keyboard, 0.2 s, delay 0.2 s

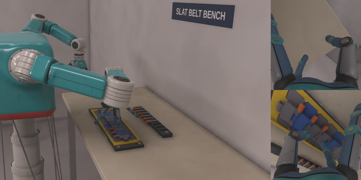R -65 524 1262, 7 100 0, -27 2 96, 28, tips 0 -20 123, 93 0 111, 0 21 123, -95 0 110. L -316 480 1776, 1 100 0, -93 1 -36, 62, tips 0 37 123, 97 0 108, 0 -38 123, -96 0 108. Base. Camera 586, 1 29 96, 100 -3 0

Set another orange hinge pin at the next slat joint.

R> d35 r1 w26 i3 q1 j1 x1
